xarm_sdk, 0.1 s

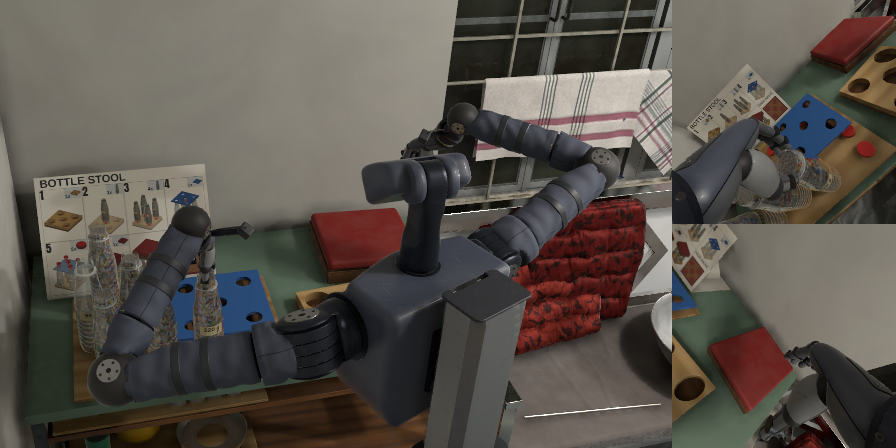R 451 -391 315, 0 0 -100, 100 0 0, 96, tips 15 -12 123, 21 106 124, 4 106 125, -13 107 122, -28 104 102. L 455 205 253, -1 0 -100, -84 54 0, 29, tips 15 -23 124, 24 -67 126, 6 -68 125, -10 -42 56, -22 -42 51. Base. Camera -759 875 1255, 65 -54 -53, -62 -79 5
right.set_servo_cartesian([451.3, -391.1, 314.9, -180.0, 0.0, 90.0])
right.set_gripper_position(850)
right.move_thumb(14.9, -12.0, 123.1)
right.move_index(21.1, 105.6, 124.2)
right.move_middle(3.9, 106.3, 125.3)
right.move_ring(-12.6, 106.7, 121.6)
right.move_little(-28.2, 104.3, 102.2)
left.set_servo_cartesian([455.3, 205.1, 253.0, 179.8, -0.2, -122.9])
left.set_gripper_position(261)
left.move_thumb(15.2, -23.2, 124.4)
left.move_index(24.3, -67.5, 125.7)
left.move_middle(5.9, -67.8, 125.4)
left.move_ring(-9.9, -42.1, 56.1)
left.move_little(-21.9, -42.0, 50.9)
base.move(0.0, 0.0, 0.0)

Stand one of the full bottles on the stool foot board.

right.set_servo_cartesian([450.9, -391.6, 314.9, -180.0, 0.0, 90.0])
left.set_servo_cartesian([453.5, 194.8, 278.9, 179.9, -0.2, -122.9])
left.set_gripper_position(126)
left.move_thumb(17.0, -41.8, 119.4)
left.move_index(22.3, -57.4, 122.6)
left.move_middle(5.8, -59.7, 122.3)
left.move_ring(-10.2, -43.3, 55.7)
left.move_little(-21.5, -42.0, 50.8)
